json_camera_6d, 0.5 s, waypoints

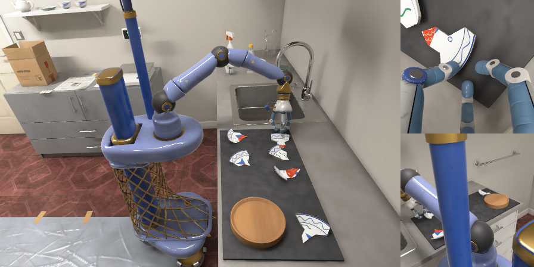R 404 -19 1237, 0 97 23, 16 -22 96, 27, tips 0 -21 146, 18 11 146, -18 11 146. Base. Camera 767, -7 -82 -57
{"arm": {"position": [0.404, -0.019, 1.237], "rotation": [-0.987, -0.032, 0.157, 0.160, -0.223, 0.961], "gripper": 0.027, "thumb": [0.000, -0.021, 0.146], "index": [0.018, 0.011, 0.146], "middle": [-0.018, 0.011, 0.146]}, "base": [0.000, 0.000, 0.000]}

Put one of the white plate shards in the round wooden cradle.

{"arm": {"position": [0.405, -0.022, 1.237], "rotation": [-0.984, -0.031, 0.174, 0.175, -0.038, 0.984], "gripper": 0.027, "thumb": [0.000, -0.022, 0.146], "index": [0.019, 0.012, 0.146], "middle": [-0.018, 0.011, 0.146]}, "base": [0.000, 0.000, 0.000]}
